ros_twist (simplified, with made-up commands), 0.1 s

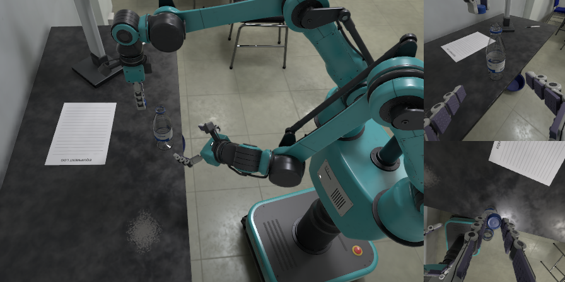R 672 -358 250, 1 0 -100, -11 -99 0, 30. L 552 -230 158, 44 -73 -53, -78 -60 17, 116. Camera 681 338 976, -20 -55 -81, -96 29 4

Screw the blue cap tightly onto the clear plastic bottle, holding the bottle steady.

right_twist: {linear: {x: -0.110, y: 0.027, z: -0.024}, angular: {x: -0.03, y: 0.06, z: 0.33}}
right_gripper: {position: 0.020}
left_twist: {linear: {x: 0.027, y: -0.080, z: -0.046}, angular: {x: 0.30, y: -0.22, z: -0.09}}
left_gripper: {position: 0.116}
